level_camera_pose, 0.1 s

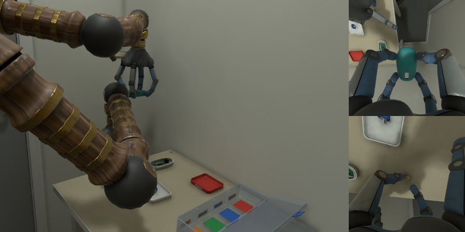R -173 523 915, 0 100 0, -100 0 -6, 32, tips 0 -26 179, 139 0 163, 0 26 178, -140 0 162. L -137 288 1167, 0 100 0, -99 0 12, 73, tips 0 47 178, 47 -1 179, 0 -46 178, -46 0 178. Camera 1366, 2 31 95, 100 -7 0
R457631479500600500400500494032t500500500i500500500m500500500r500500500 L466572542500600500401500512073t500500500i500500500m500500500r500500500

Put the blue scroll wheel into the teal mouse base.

R459624478500600500400500493032t500501500i507500494r494500495 L466572542500600500401500512058t500489497i483505495m494516495r517494494
